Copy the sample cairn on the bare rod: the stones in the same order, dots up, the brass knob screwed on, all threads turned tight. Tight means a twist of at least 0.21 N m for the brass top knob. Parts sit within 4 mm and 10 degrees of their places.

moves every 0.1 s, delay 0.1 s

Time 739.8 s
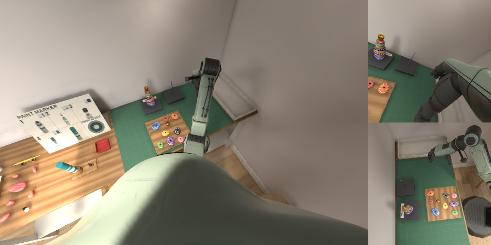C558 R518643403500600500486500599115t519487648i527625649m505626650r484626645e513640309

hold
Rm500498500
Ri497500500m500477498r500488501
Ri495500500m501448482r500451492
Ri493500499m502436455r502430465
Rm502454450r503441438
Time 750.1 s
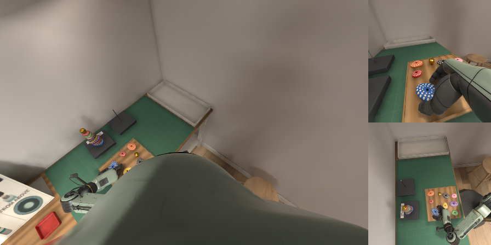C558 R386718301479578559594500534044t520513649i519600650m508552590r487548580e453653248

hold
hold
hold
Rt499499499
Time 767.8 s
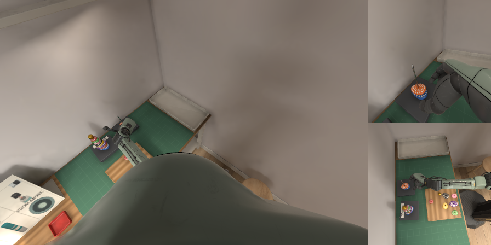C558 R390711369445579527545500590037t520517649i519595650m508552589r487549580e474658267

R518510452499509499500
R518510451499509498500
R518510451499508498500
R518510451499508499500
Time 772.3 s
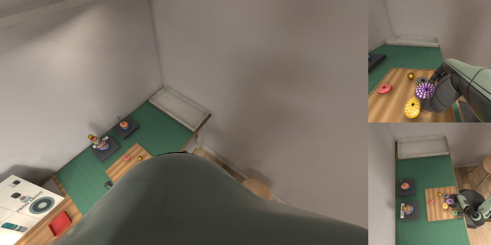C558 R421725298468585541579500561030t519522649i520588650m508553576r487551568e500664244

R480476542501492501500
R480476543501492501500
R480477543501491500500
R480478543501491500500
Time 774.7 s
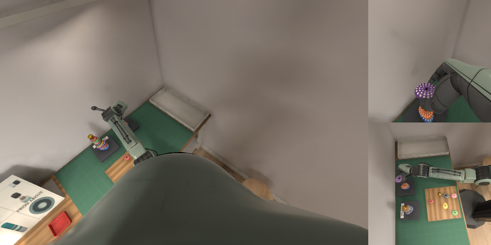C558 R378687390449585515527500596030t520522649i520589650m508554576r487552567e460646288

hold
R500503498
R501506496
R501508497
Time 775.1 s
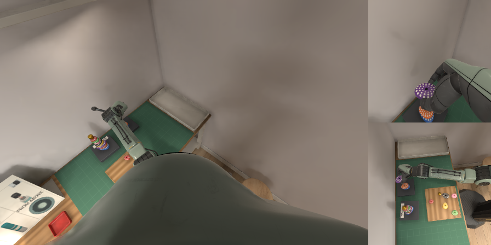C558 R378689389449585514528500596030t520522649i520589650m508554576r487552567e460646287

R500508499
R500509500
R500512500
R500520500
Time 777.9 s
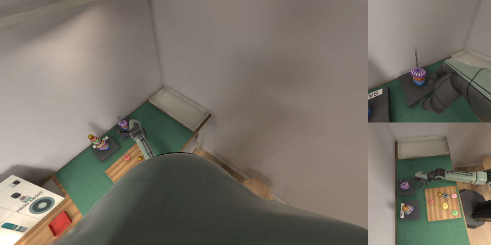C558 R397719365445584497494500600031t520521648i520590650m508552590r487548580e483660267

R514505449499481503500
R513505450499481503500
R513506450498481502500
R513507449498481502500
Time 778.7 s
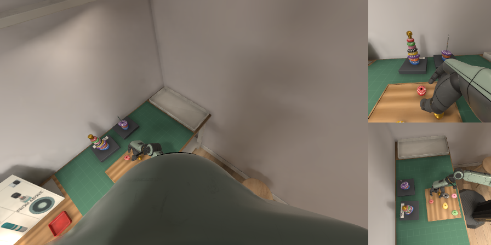C558 R410723319451580465441499581032t520521648i520591650m508552590r487548580e500664243

R513510456497482502500
R511508464498485501500
R508506475498489501500
R505504486498494500500
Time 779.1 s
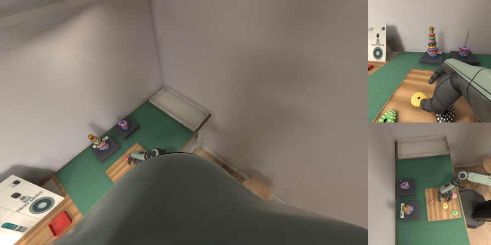C558 R415726302458578453425499566032t520521648i520591650m508552590r487548580e502664238

R502502495499497500500
R500501499
hold
hold
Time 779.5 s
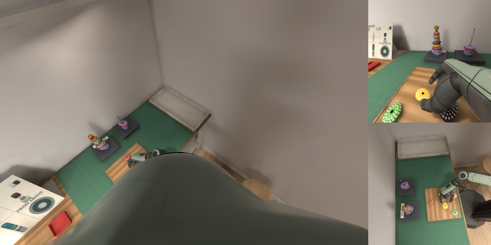C558 R415727301460578452423500564032t520521648i520591650m508552590r487548580e502664238

R496499503501502499500t500497501i500504500
R490496507502505497500t500496501
R484493511504508496500
R480491514506511494500
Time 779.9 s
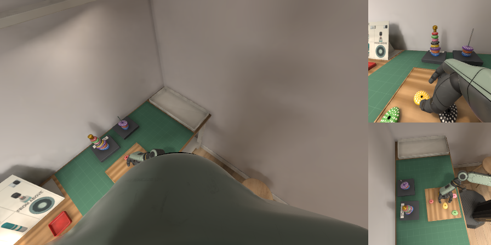C558 R411726304460581457428500569037t519517649i520595650m508552590r487548580e502664239

R480491514506514493500
R482491513506515493500
R487493509506515493500
R491495505506515493500
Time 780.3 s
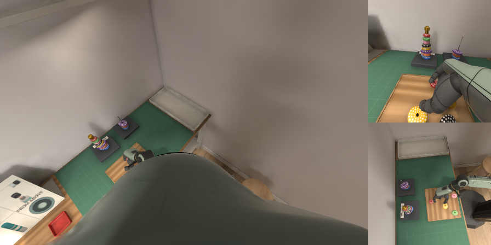C558 R403722310462588473445501583037t519517649i520595650m508552590r487548580e503664240

R496497500505516493500
R500499497504516493500
R504501492503516493500
R508503488503516493500
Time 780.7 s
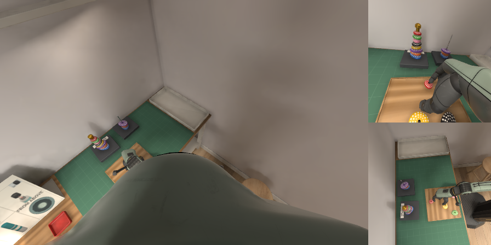C558 R403722309467594488467501594037t519517649i520595650m508552590r487548580e506663239

R513505484502516493500
R516507480501516493500
R517508477501515493500
R517507477500514494500
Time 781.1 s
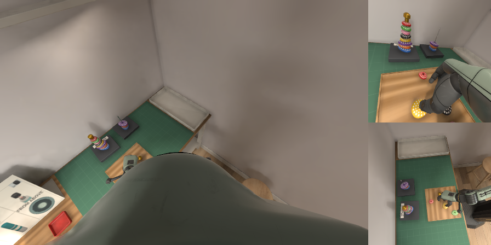C558 R410725301475597498490500600037t519517649i520595650m508552590r487548580e511663239

R513506482499510495500
R509505488499506497500
R505503494
R501501498499501499500
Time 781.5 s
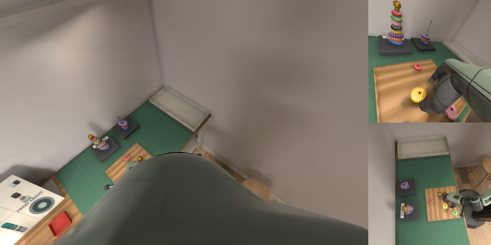C558 R415726296479598501501500600037t519517649i520595650m508552590r487548580e513663240

hold
hold
R497499505500497501500t500504500i500498500
R493498511500493502500
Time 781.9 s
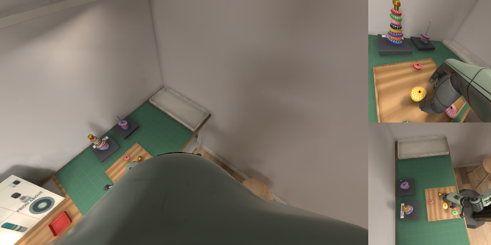C558 R414726297479598500500500600037t520518649i520595650m508552590r487548580e512663240

R488496518500489503500t500509499i500493499m500500498r500500498
R484495523500486504500t500501500i500498500m499500500r500500499
R484495523499483505500t500499500
R485496521499482506500t500497500m500500501r500500501
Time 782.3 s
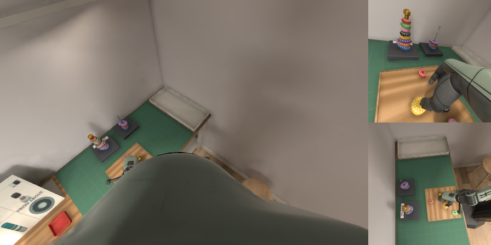C558 R407725305474596493479501598030t520522649i520591650m507552589r487548579e508663239

R489496517499483506500
R493498512498483506500
R497500506498483507500
R500501502497483507500
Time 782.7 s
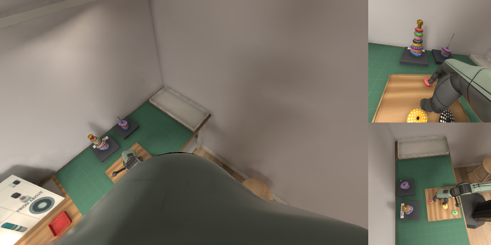C558 R403724310468593483453501589032t520521649i520592650m508552589r487548580e504664240

R505503496496484506500
R510504491496484506500
R516506487496484507500
R521507484495485506500
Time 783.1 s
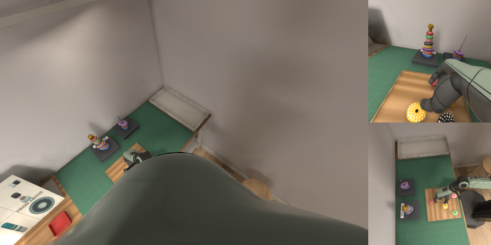C558 R408725306466589469433500574032t520521649i520592650m508552589r487548580e504664238

R519505485495488505500
R514504488497492503500
R509503493498495501500
R503501497
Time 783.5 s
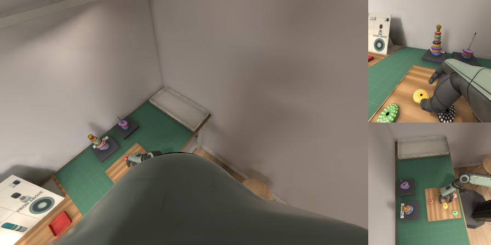C558 R414727301466585460423500564032t520521649i520592650m508552589r487548580e504663236

hold
hold
R495504497
R491509494
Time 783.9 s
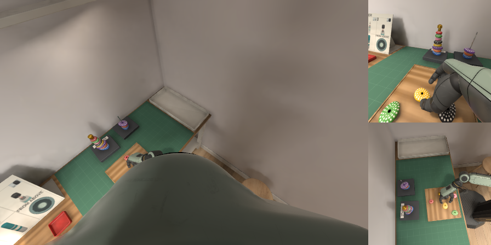C558 R413728300466585459423500564032t520521649i520592650m508552589r487548580e504663236

R491516494
R493523495t500502500i500498500
R496520497t500506500i500495500
R499513499i500495500
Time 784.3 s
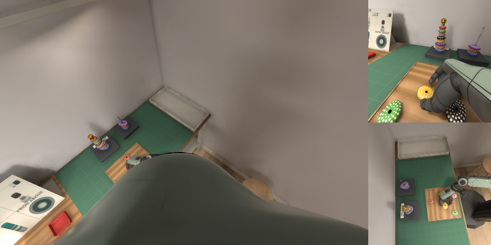C558 R410736298466585459423500564029t520523649i520590650m508552589r487548580e503664238

R500506500t500505500i500495500
Rt500499500i500498500
Rt500507499i500492499m500500499r500500499
R500501500t501515497i502485497m500500496r500500496
Rt501521495i502479495
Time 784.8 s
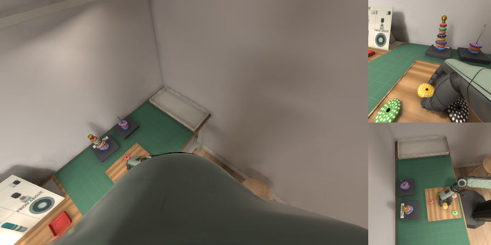C558 R410737298466585459423500564025t520525649i520586650m508552589r487548579e503664239

Ri503480495m500500496r500500496
Rt501521495i503479495m500500496r500500497
R500500500m500500496r500500497
R500499500m500500496r500500497
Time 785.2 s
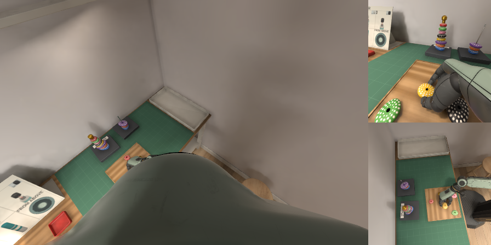C558 R410737298466585460423500564023t520527648i520586650m508553583r487548574e503664239

R500498500m500500496r500501497
R500496500
R499490503500501500500m500500497r500501497
R498484507500502500500
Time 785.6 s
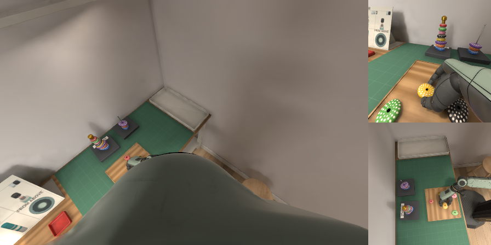C558 R410736298466585459423500564023t520527648i520585650m508553579r487549571e503664238

R495476517500504500500m500501498r500501498
R491470528500506500500
R488468536500508500500m500501499r500502499
R487469540500510500500
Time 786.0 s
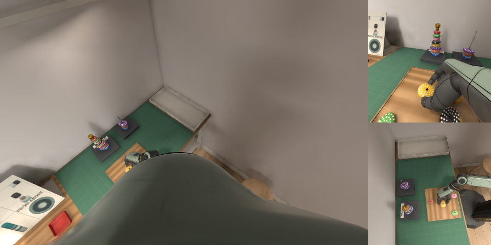C558 R407725308463585462429500570024t520527648i520585650m508554576r487550568e500664242

R486471542500511500500
R485472544500511500500
R485473545500511500500
R485474545500511500500
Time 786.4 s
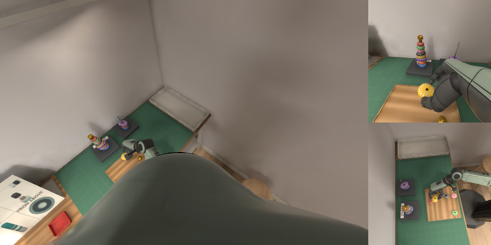C558 R400712327457585468441500581024t520527648i520585650m508554576r487552568e493663253

R485475545501512500500
R485476545501512500500
R485476545501511500500
R485477546501511500500
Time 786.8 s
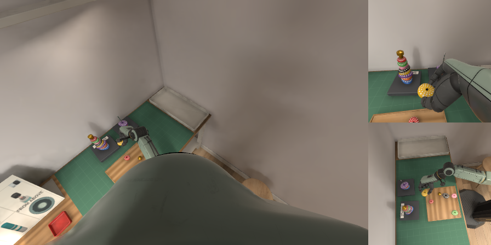C558 R393701348452585476456500590024t520527648i520585650m508554576r487552568e484660266

R484478547501512500500
R483480547500512499500
R483481546500512499500
R483482546501512500500
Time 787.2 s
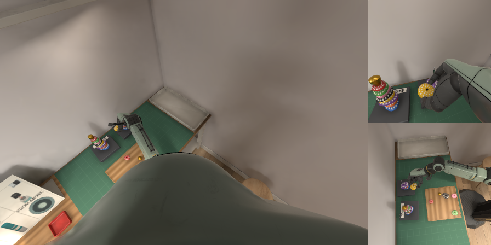C558 R386692369449585484473501596024t520527648i520585650m508554576r487552568e474654281

R484485543502511500500
R486490537501510500500
R490497526501508500500
R494502515501505499500
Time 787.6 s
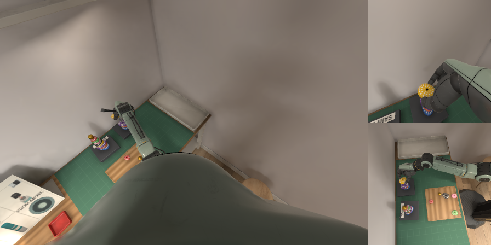C558 R379686387447585493488501599024t520527648i520585650m508554576r487552568e465646292

R497502506
hold
hold
hold
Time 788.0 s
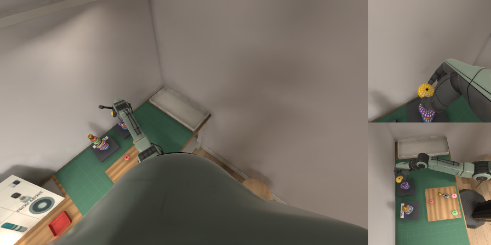C558 R378687390448585495491500600024t520527648i520585650m508554576r487552568e464645293

hold
R501505500
R501508499
R501510499
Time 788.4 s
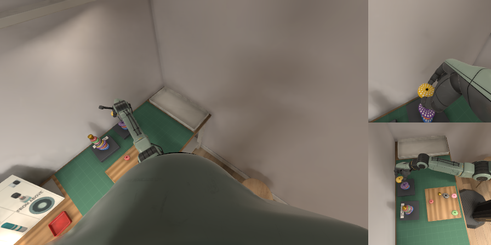C558 R378688390448585495491500600024t520527648i520585650m508554576r487552568e464645293

R501510499
R501512500
R500516500
R500527500
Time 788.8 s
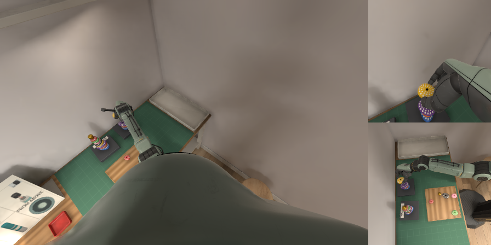C558 R378694390448585495491500600024t520527648i520585650m508554576r487552568e464645293

R500537500
R500541500
R501538500t502516497i502484497
R501528500t501505499i501495499
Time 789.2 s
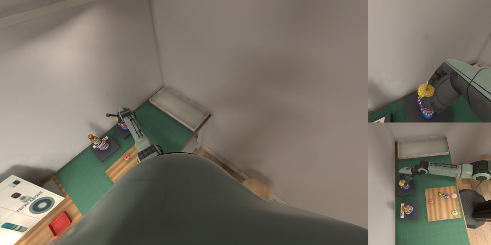C558 R378710390448585495491501600024t520527648i520585650m508554576r487552568e463643295

R501516500t500499500i500501500
R501506499
Rt500499500
R500500500i500501500
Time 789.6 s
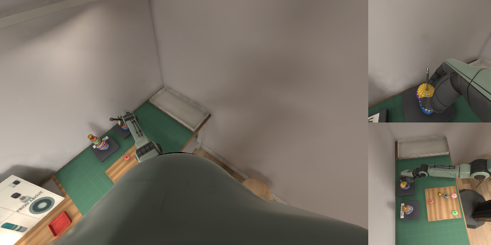C558 R378716390448585495491500600027t520525649i520588650m508554576r487552568e462642297

Rt500497500i500503500
Rt500495500i500505500m500499504r500499503
Rt500495500m500500507r500499506
Rt500498500i500502500m500500507r500499506
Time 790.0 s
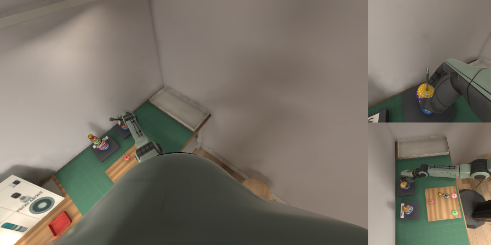C558 R378716390448585495491500600032t520521649i520591650m508553578r487551569e462641297

R503499499m500500507r500499506
R509498499500501500500m500499506r500498505
R518499496500504500500t500499500m500499505r500498505
R526502488500508500500
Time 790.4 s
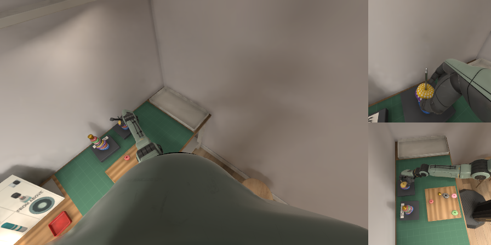C558 R381715390448585496493500600033t520520649i520592650m508553587r487549577e465645293

R530504479500511500500
R530505469500514500500m500500501
R528507462500515500500i499501500
R526508458500515500500
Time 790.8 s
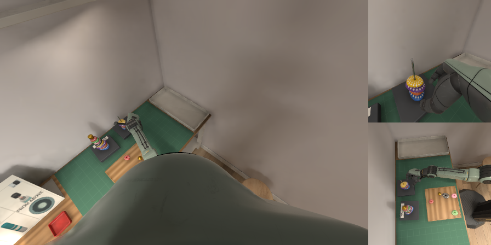C558 R394717379448585506511500599034t519519649i520592650m508552589r487548579e476657275

R524507456500515500500
R523507454500514499500
R521507453500514499500
R520507454500513500500
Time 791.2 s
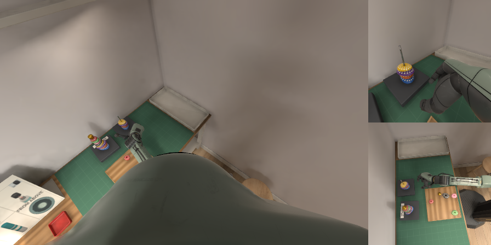C558 R405720360451585518533500594034t519519649i519593650m508552590r487548579e487662257

R520507454499513500500
R519507453499513500500
R519507452500513500500
R519507453500513500500
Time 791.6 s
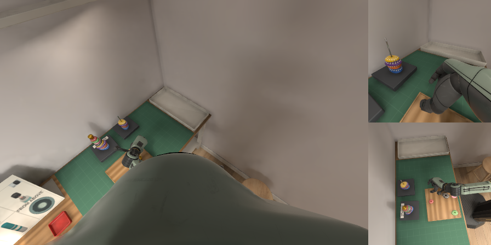C558 R415722340455585528552500585034t519519649i519593650m508552590r487548579e498664245

R518506453499513500500
R518507453499513500500
R518507453499512500500
R516506457499512500500
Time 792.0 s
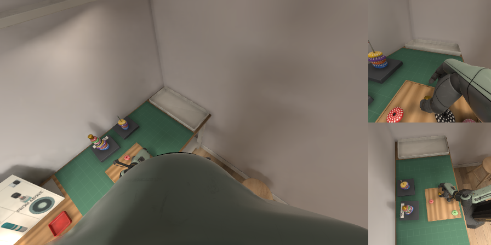C558 R423725320461585537568500573034t519519649i519593650m508552590r487548580e506664242

R514506462499511500500
R511505473499507500500
R507503483499504499500
R503502492499502499500
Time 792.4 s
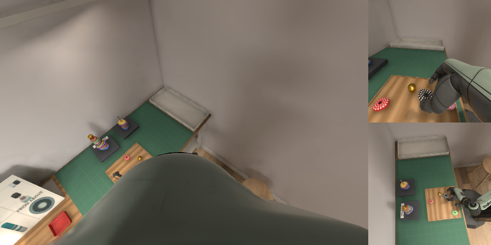C558 R430727306466584542578500563034t519519649i519593650m508552590r487548580e509663243

hold
hold
hold
R497503505
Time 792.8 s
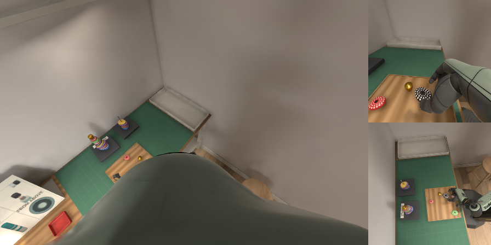C558 R430727305468585542579500562034t519519649i519593650m508552590r487548580e509663243

R496508510
R496517510
R497523508t500502500i500497500
R499520504t500505500i500494500
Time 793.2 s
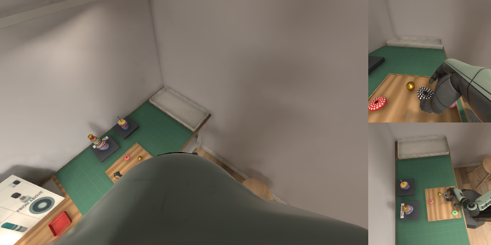C558 R428733308468585542579500562034t519519649i519593650m508552590r487548580e505664243

R501513501
R501506500t500504500i501494500
R500501500t500499500i500498500
Rt500507499i501491498m500500499r500500499
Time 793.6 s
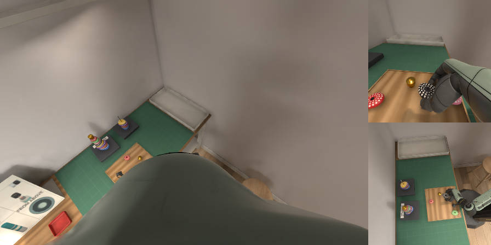C558 R428737309467585542579500562029t520522649i520588650m508552590r487548580e504664243

Rt500515497i502484496m500500496r500500496
Rt501521496i503479495
Rm500500496r500500496
Rt501521496m500500496r500500497
